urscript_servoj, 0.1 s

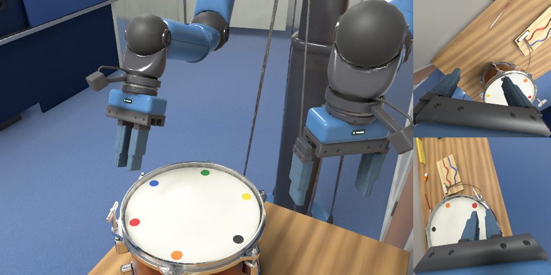R joints -8 31 83 0 -83 -167, 711 -125 283, 50 7 -86, -5 -99 -11, 18. L joints 0 44 75 0 -114 -139, 672 216 332, 8 0 -100, 66 -75 6, 94. Torso joints 830. Camera 1124 260 709, -72 -40 -56, -48 88 -1
servoj([-0.1437, 0.5411, 1.4406, -0.0035, -1.4500, -2.9186]) # right
rq_move(206) # right
servoj([0.0025, 0.7620, 1.3014, 0.0048, -1.9828, -2.4195]) # left
rq_move(0) # left
set_torso([0.830])

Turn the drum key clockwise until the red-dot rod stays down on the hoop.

servoj([-0.1446, 0.5527, 1.4116, -0.0062, -1.4410, -2.9188]) # right
